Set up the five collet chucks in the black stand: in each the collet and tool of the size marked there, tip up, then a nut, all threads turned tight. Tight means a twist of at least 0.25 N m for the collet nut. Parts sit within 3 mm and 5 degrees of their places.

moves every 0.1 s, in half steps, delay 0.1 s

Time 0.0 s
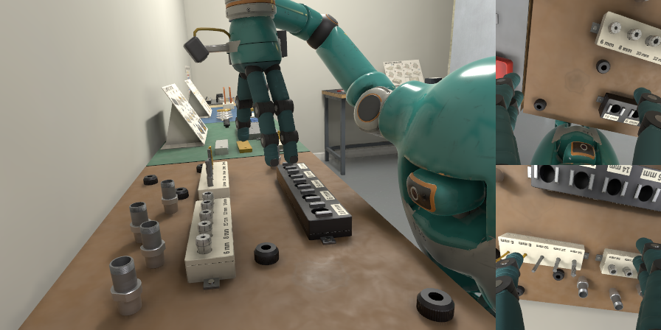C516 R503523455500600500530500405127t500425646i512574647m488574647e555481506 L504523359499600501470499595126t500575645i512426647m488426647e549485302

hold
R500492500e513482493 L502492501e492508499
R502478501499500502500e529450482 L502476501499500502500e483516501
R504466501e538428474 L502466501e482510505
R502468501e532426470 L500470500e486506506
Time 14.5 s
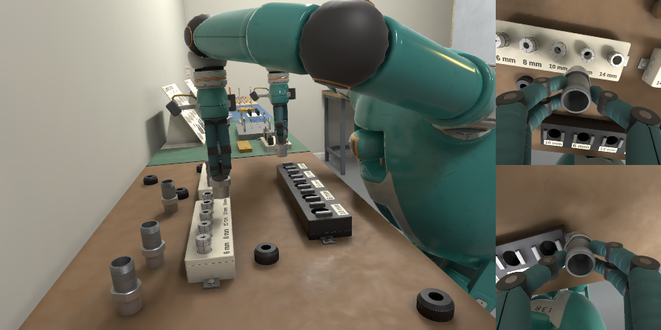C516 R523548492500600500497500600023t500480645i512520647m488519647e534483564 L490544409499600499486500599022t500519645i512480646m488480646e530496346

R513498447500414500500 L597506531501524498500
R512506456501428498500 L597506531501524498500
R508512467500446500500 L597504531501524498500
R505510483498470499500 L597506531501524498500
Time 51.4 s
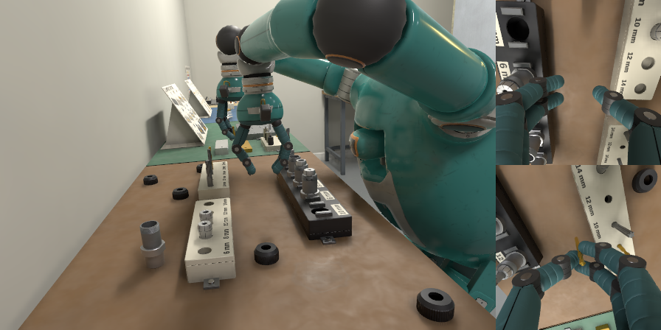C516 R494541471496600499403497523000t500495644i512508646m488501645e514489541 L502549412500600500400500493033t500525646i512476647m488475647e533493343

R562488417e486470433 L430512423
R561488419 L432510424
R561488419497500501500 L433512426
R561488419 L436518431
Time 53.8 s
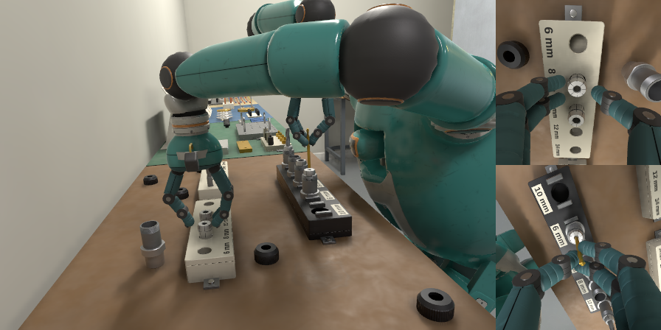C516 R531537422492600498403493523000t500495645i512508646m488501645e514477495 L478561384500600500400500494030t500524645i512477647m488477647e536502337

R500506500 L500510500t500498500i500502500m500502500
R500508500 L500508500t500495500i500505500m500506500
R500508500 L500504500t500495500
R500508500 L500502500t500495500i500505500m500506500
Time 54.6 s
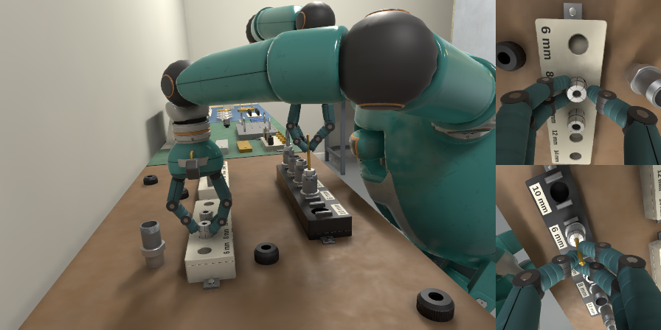C516 R531540422492600498403493523000t500495645i512508646m488501645e514478495 L478563384500600500400500494018t500518646i512483647m488484647e535502337

R500512500 Lt500488495i500507497m500510496
R500510500 Lt500489496m500509497
R500510500 Li500508497
R500512500 Lt500489496
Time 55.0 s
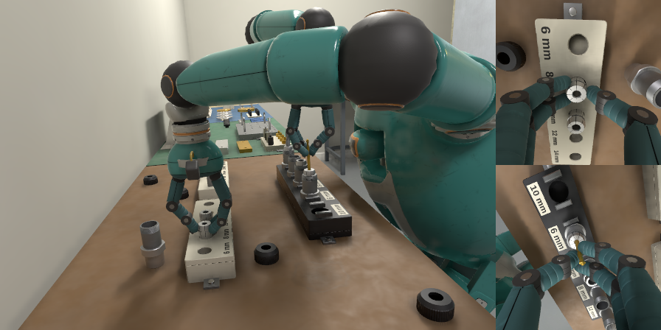C516 R530543422492600498403493523000t500495645i512508646m488501645e513479495 L478563384500600500400500494016t500517645i512484646m488485646e535502337

R500512500 Lm500509497
R500510500
R500510500 Li500508497
R500508500 Lt500488496i500509497
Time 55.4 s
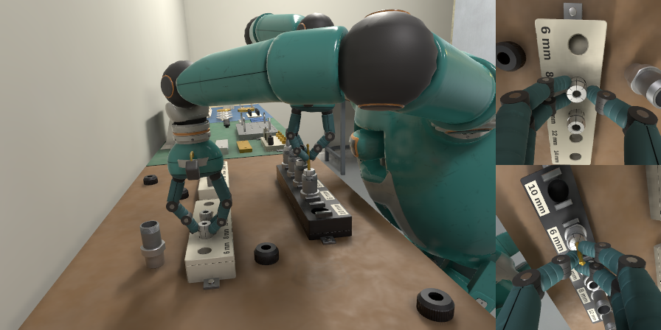C516 R531545422492600498403493523000t500495645i512508646m488501645e512480494 L478563384500600500400500494015t500517645i512484646m488485646e535502337

Lt500488495
Lm500510496
Lt500487495
Rt500510496i500487494 Li500510497
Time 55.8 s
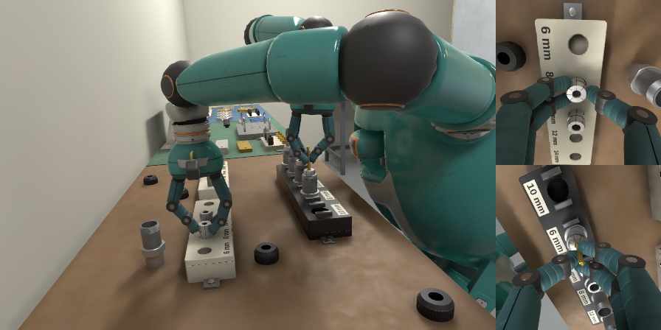C516 R531547422492600498403493523000t500495645i512508646m488501645e512481494 L478563384500600500400500494015t500517645i512484646m488485646e535502337

Rt500504498i500494497m500497498
R498498499t500500499i500501500m500501500 Lm500511496
Rt500498500i500502500m500502500 Lt500486494
R500500500t500497500i500503500m500503500 Li500511496
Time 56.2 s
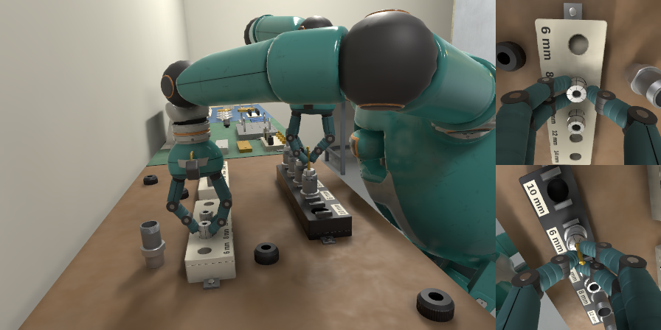C516 R530546422492600498403493523000t500493645i512510647m488503645e512481494 L478563384500600500400500494015t500517645i512484646m488485646e535502337

R500500500t500496500i500503500m500504500
R500496500i500501500
R500482500t500491500i500509500m500512501
R500468500t500483501i500516500m500520502
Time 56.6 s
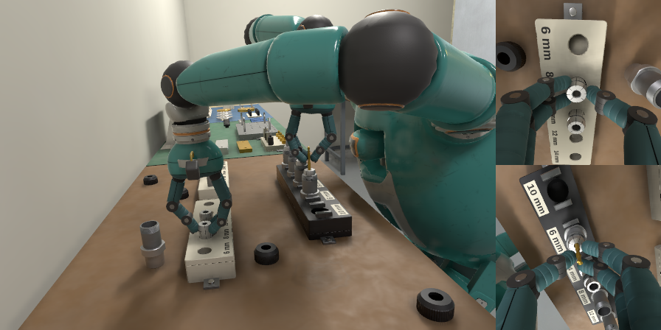C516 R530545422492600498403493523007t500487645i512513647m488508645e512480494 L478563384500600500400500494015t500517645i512484646m488485646e535502337

R488454513501512498500t500478501i500521500m500525502
R469444530499530497500t500484500i500515500m500518501
R451460549496550499500e505478563 L499486502
R435488565496566499500e502488574 L499466502
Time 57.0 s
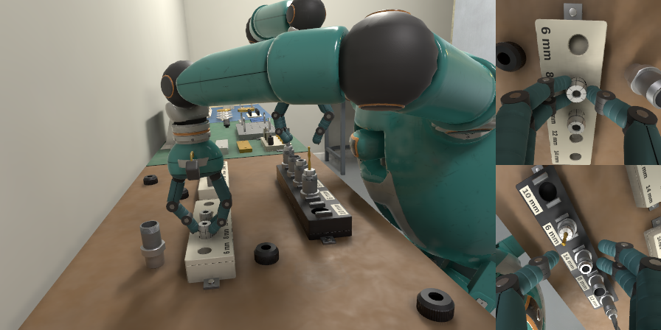C516 R524535429493600498410495544049t500467646i512533647m488531647e514476503 L478562384500600500400500494015t500517645i512484646m488485646e536502337

R429506572497574497500m500502500e500498578 L508450515
R429512572497576497500e502504574 L521446532
R429512572497576497500e505506571 L537456556
R429510572496576499500 L549472576
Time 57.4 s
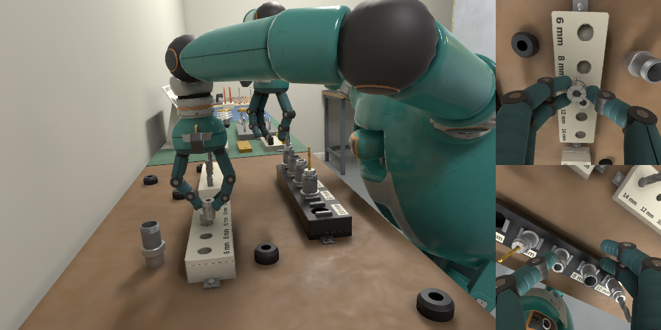C516 R510536442495600498442498582051t500466645i512534647m488533647e514476516 L481553389500600500400500494015t500517645i512484646m488485646e536498338

R426510573496576499500 L554482587e485478527
R426512573496574499500 L556488587
R429512572498574499500 L556490587
R429512572499576497500 L556490587500500500500
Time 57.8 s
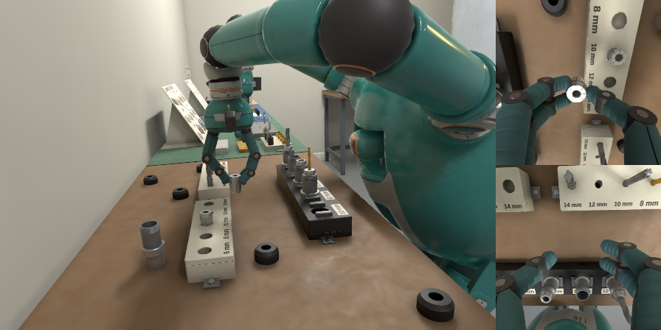C516 R492539460495600498504502600051t500466645i512534647m488533647e516479533 L494549411500600500400500494015t500517645i512484646m488485646e531493346

R429512572499576497500e511506537 L556490587
R428512574498574499500 L556492587
R429510572498574499500 L556490587
R426512573498574499500 L558490590e476476568
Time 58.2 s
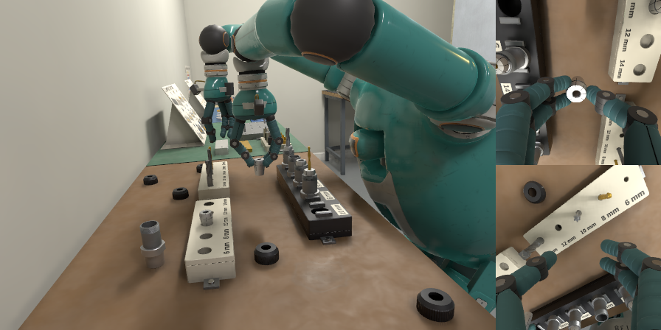C516 R476542476497600499558503581051t500466645i512534647m488533647e517481540 L507547430500600499400500494015t500517645i512484646m488485646e525489358

R427514571498574499500 L556490589e480472576
R430516570498574499500 L556492587
R431522572500574500500 L557492585
R431526571500572500500 L553492584
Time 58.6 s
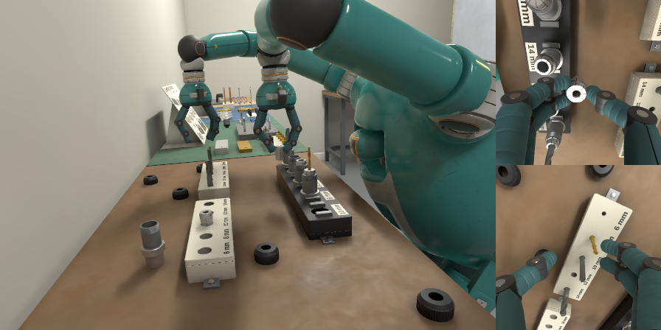C516 R460545492498600499593502536051t500466645i512534647m488533647e517485543 L519545450500600499400500494015t500517645i512484646m488485646e521484375

R432532569500572500500 L543500568
R433536567500570500500e483522486 L530512545
R433540565500568500500e477528480 L516512524
R434542563500568500500e475532473
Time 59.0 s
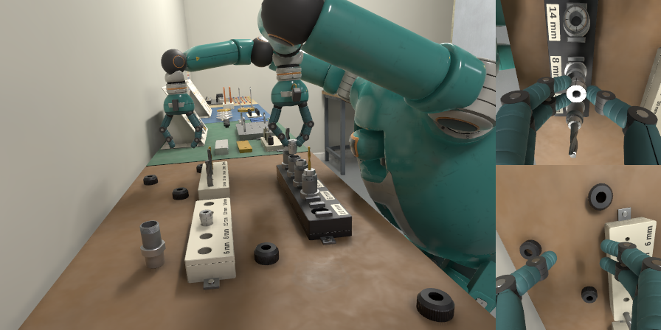C516 R445553507499600499598501482051t500466645i512534647m488533647e513491540 L527547461500600499400500494015t500517645i512484646m488485646e520483387

R436544564500566500500e472542468
R438546562502564501500
R451542548502552501500
R467536531502534501500
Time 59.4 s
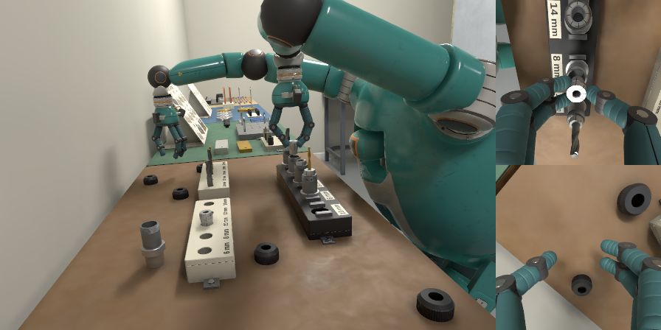C516 R432563520500600500580500440051t500466645i512534647m488533647e506502531 L526547461500600500400500494015t500517645i512484646m488485646e520483387

R484524518500516500500
hold
R498500499501500503500
hold
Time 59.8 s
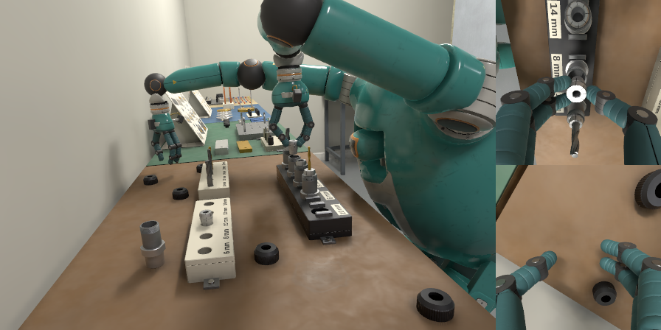C516 R430566522500600500575499434051t500466645i512534647m488533647e504506528 L526547461500600500400500494015t500517645i512484646m488485646e520483387

hold
hold
L501500503
L503500505 B501502500
L503500509 B502504500
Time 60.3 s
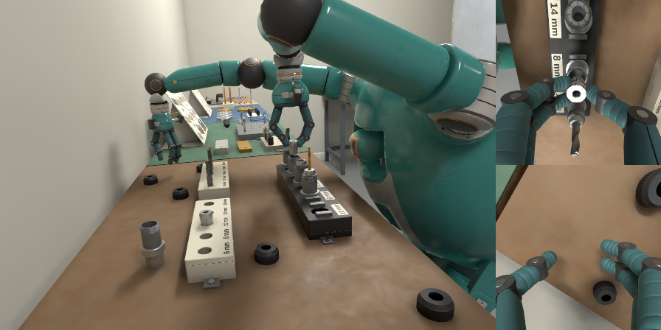C516 R430566522499600500575501434051t500466645i512534647m488533647e505505529 L527547461500600500400500494015t500517645i512484646m488485646e520483387

L503500509 B502506500
L504498514 B503508500
L507498519 B504509500
R500500500 L506500521i500512495 B504510500
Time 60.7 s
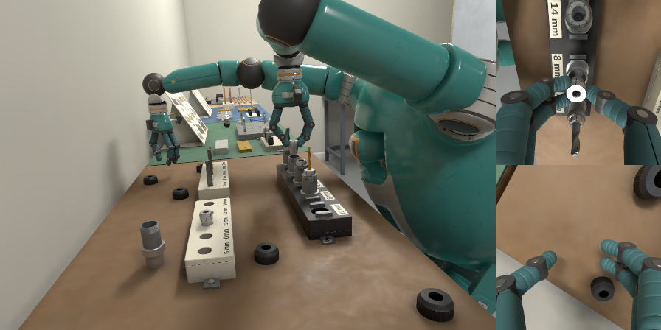C516 R429566519499600500575501434051t500466645i512534647m488533647e504505526 L527546461500600500400500494015t500517645i512484646m488485646e519483387

L505500523 B505511500
L509500524 B505512500
L509500526 B505513500
L510500528 B506514500
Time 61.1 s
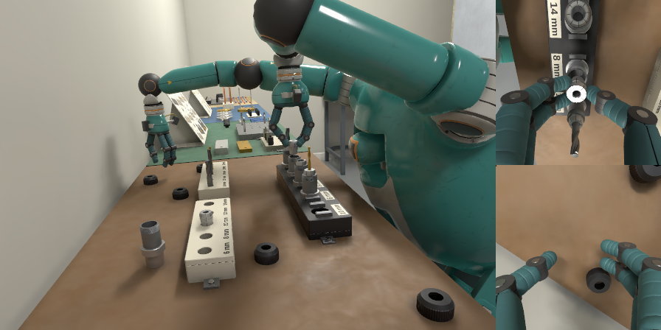C516 R427566513499600500575501434051t500466645i512534647m488533647e502505520 L527547461500600500400500494015t500517645i512484646m488485646e517482388

L510498528 B506515500
L510500528 B506515500
L510500528 B506515500
L510498528 B506514500
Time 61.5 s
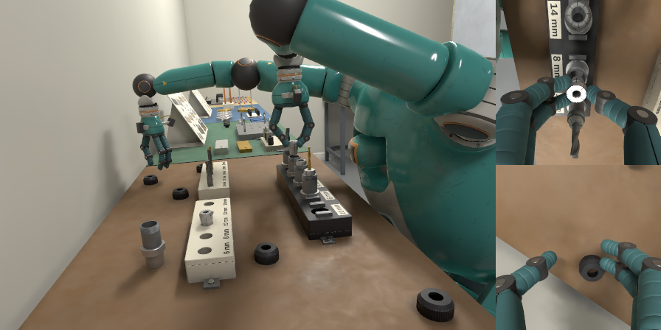C516 R425566506499600500575501434051t500466645i512534647m488533647e499505513 L527547461500600500400500494015t500517645i512484646m488485646e515482387

L510498528 B506513500
L509500526 B505513500
L507500525 B505512500
L510500522 B505511500
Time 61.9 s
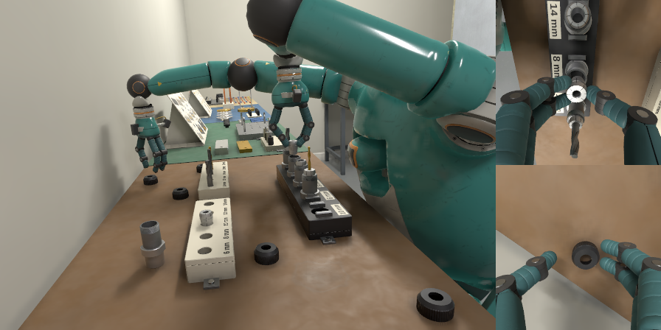C516 R423566501500600500575500434051t500466645i512534647m488533647e498505508 L526547461501600500400501494015t500517645i512484646m488485646e515482387

L507500519 B504510500
L505500518 B503508500
L504498514 B503506500
L505500510 B502505500
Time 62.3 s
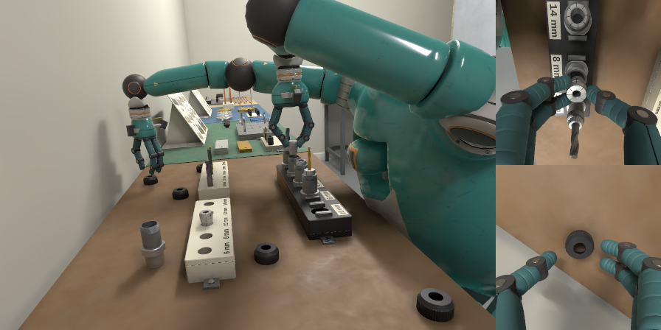C516 R422566496499600500575501434051t500466645i512534647m488533647e497505504 L526547461500600500400500494015t500517645i512484646m488485646e514482387

L502500507 B501503500
hold
hold
hold
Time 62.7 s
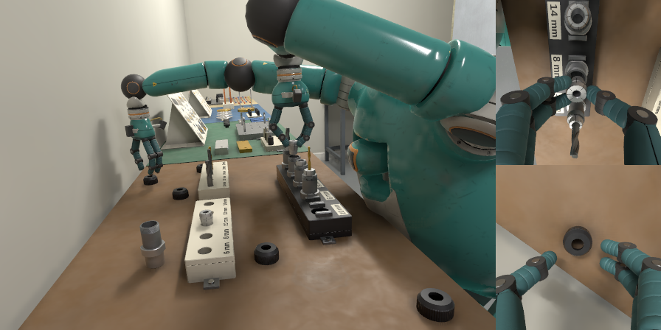C516 R422566495499600500575501434051t500466645i512534647m488533647e496505502 L527547461500600500400500494015t500517645i512484646m488485646e514482387

L500500500
hold
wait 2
L503508499
L503516497
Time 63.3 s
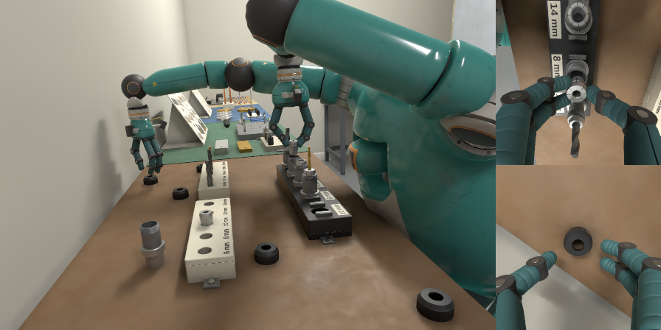C516 R421566496499600500575501434051t500466645i512534647m488533647e496505502 L527547461500600500400500494015t500517645i512484646m488485646e514482387

L501522498
L500524500
L502520501
L500514500
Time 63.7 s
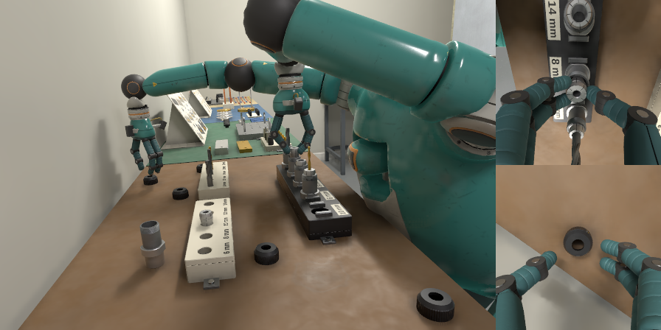C516 R421566495499600500575501434051t500466645i512534647m488533647e496505502 L527552461501600500400501494015t500517645i512484646m488485646e513484388

L500508500
hold
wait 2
Lt500493498i500506498m500505499
L498500499t500501500i500501500m500501500
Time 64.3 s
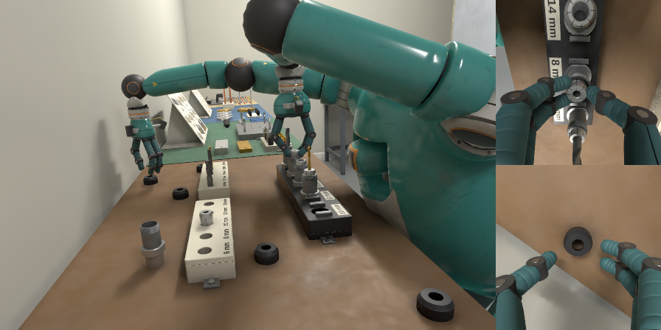C516 R422566495499600500575501434051t500466645i512534647m488533647e496505502 L527553461501600500400501494015t500517645i512484646m488485646e513485388

L498498499t500501500i500499500m500499500
L498492499t500502500i500498500m500497500
L498480499t500503500i500496500m500496500
L492472499t500506500i500493500m500492500
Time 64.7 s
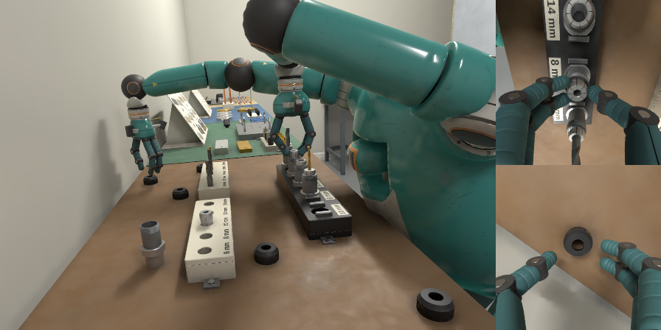C516 R421566495499600500575500434051t500466645i512534647m488533647e496505502 L527552461501600500400501494020t500519645i512482646m488483647e513485388

L466470495m500494500
L438472491500498500500
L418482489
L407492487500498500500
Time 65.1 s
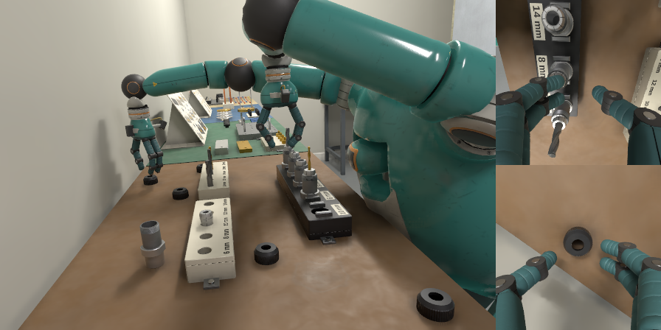C516 R422566495499600500575501434051t500466645i512534647m488533647e496505502 L517546459501600500400501494032t500525645i512476646m488476647e513484385

L405498489
L407500487499498502500
L407502487499496502500
L405502489t500496500i500504500m500504500
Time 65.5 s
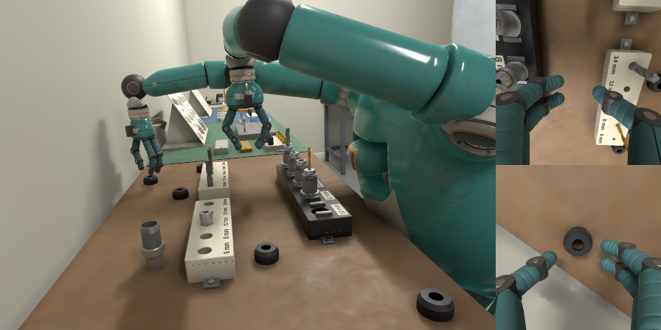C516 R421566495499600500575501434051t500466645i512534647m488533647e496505502 L494545456501600500400501491032t500525645i512476646m488476647e510489383

L407504487t500496499i500502499m500503499
L416506488499498502500t500497500i500502500m500503500
L435512492t500496499i500503500m500504499
L459516496t500492498i500506499m500507498
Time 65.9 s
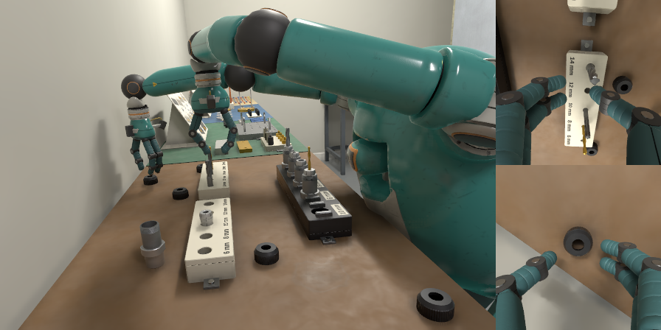C516 R421566495499600500575501434051t500466645i512534647m488533647e496505502 L477546453500600500400500490026t500522645i512478646m488479647e509492386

L482512498t500499500i500501500m500501500
Lt500503501m500498501
Li500498501
hold
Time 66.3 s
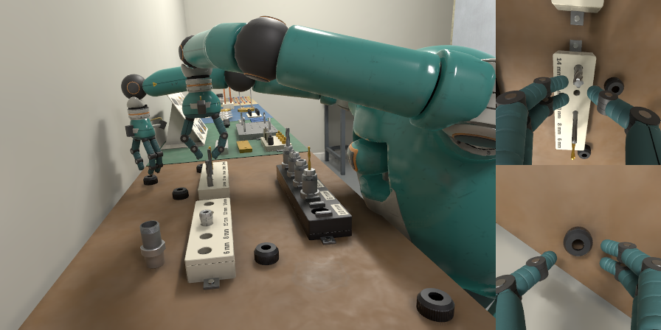C516 R421566495499600500575501434051t500466645i512534647m488533647e496505502 L473548453500600500400500490022t500520645i512480646m488481646e509495388

L500502500
L499510502m500499500
L501522503
L501532503
L501538503
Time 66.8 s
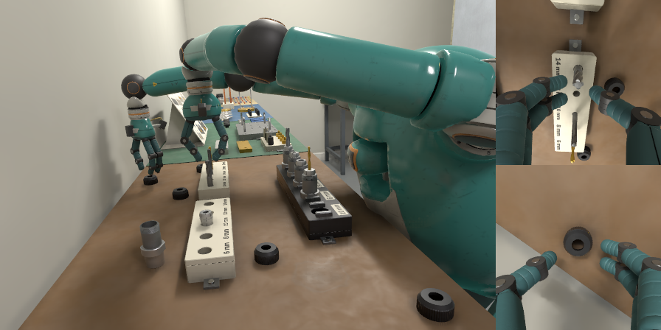C516 R421566495499600500575501434051t500466645i512534647m488533647e496505502 L473551453500600500400500490024t500521645i512479647m488480647e508497387

L499536502
L500526500
L500514500
hold
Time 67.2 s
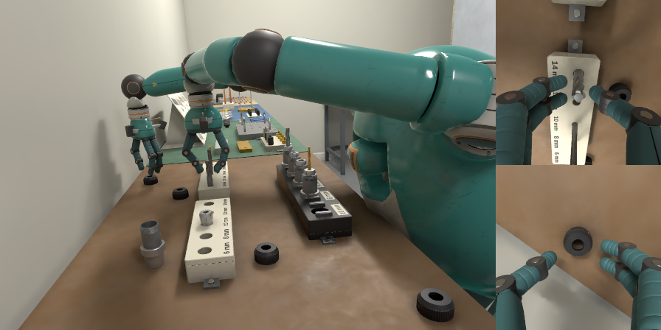C516 R421566495499600500575501434051t500466645i512534647m488533647e496505502 L473558453500600500400500490025t500521645i512479647m488480647e507500387

hold
L501502498
L501506498t500496499i500503499m500503499
L499506497t500498500i500502500m500502500
L500506500t500496499i500503499m500504499
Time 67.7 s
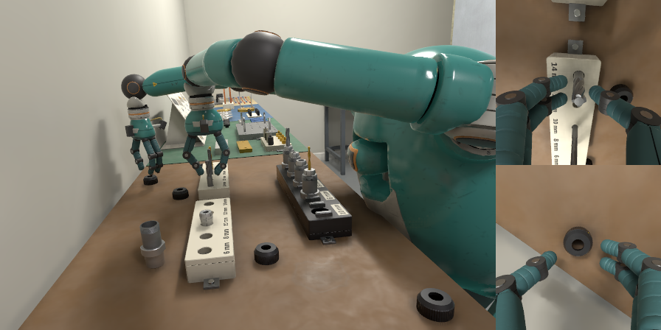C516 R421566495499600500575501434051t500466645i512534647m488533647e496505502 L473559453500600500400500490023t500521645i512480646m488480646e507500387

L500504500t500498500i500502500m500502500
L500504500t500496500i500504500m500504500
Lt500497501
L500502500t500497501i500504501m500504501
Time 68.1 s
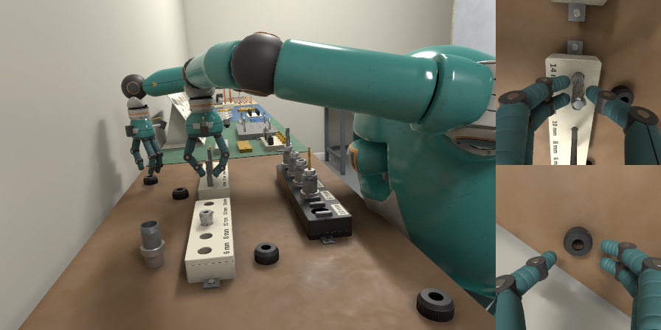C516 R421566495499600500575501434051t500466645i512534647m488533647e496505502 L473560453500600500400500490016t500517645i512483646m488483646e507500387

Lt500496500i500504500m500504500
Lt500495500i500505500m500505500
Lt500497500i500505500m500505500
Lt500501500i500501500m500505500
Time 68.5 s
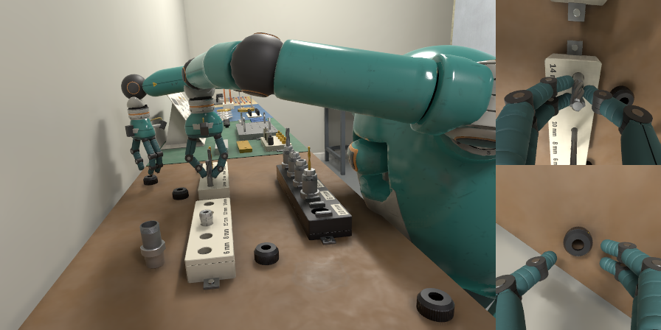C516 R421566495499600500575501434051t500466645i512534647m488533647e496505502 L473560453500600500400500490008t500513646i512487647m488489647e507501387

Li500500499m500505500
Lt500497499i500503499m500501500
Lt500490497i500508498m500504498
Lt500485494i500512496m500507496
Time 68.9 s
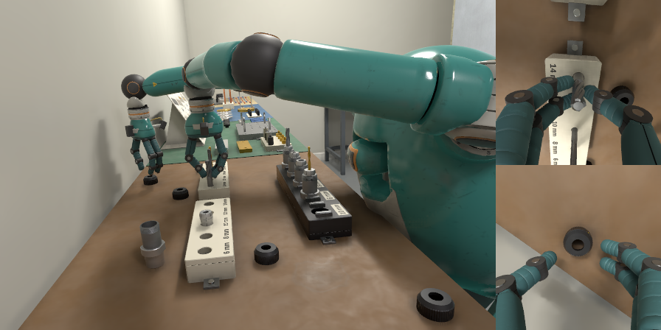C516 R421566495499600500575501434051t500466645i512534647m488533647e496505502 L473560453500600500400500490006t500514646i512487647m488493647e507501387

Lt500484493i500514494m500509495
Lt500487494i500515494
Lt500487494i500516493
Lt500490495i500515494m500501500
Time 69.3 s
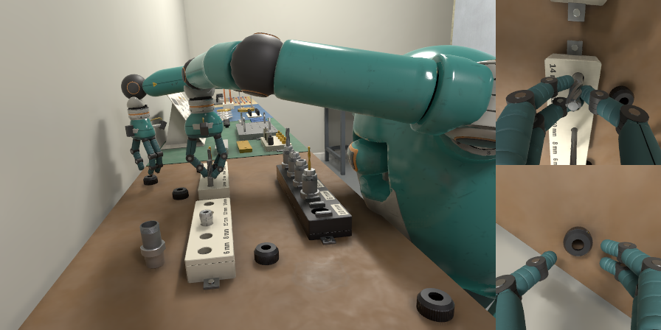C516 R421566495499600500575501434051t500466645i512534647m488533647e496505502 L473560453500600500400500490000t500510645i512487647m488499644e507501387

Lt500494498i500511496m500498502
Lt500495498i500510496m500497502
L500494500
L500484500
L500470500
L500460500
L500454500
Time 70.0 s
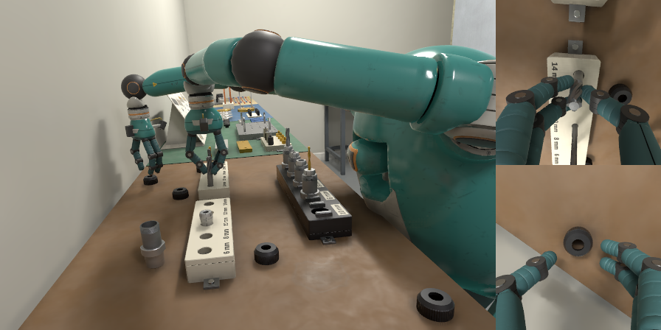C516 R421566495499600500575501434051t500466645i512534647m488533647e496505502 L473556453500600500400500490001t500510645i512487647m488497645e508498387

L500454500t500492496i500512495m500501499
L500464500t500491496i500513495m500502499
L500476500t500489495i500514494m500503498
Lt500488495i500515494m500504498
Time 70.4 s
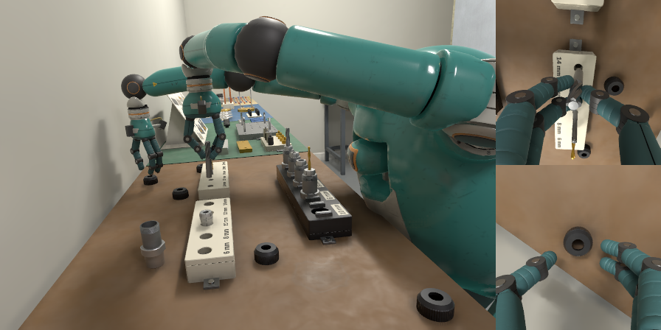C516 R421566495499600500575501434051t500466645i512534647m488533647e496505502 L473548453500600500400500490001t500510645i512487647m488498644e509495388

L500496500t500487494i500516493m500504498
Li500517493
hold
L503498499
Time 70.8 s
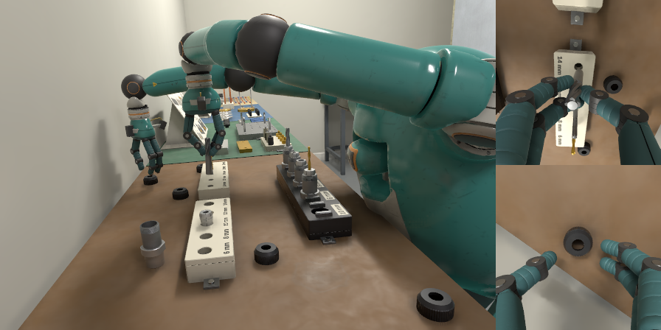C516 R421566495499600500575501434051t500466645i512534647m488533647e496505502 L473546453500600500400500490000t500509645i512487647m488500643e509494388

L520494496501498498500
L545488491499498497500
L572482485499500497500
L591478483499500496500
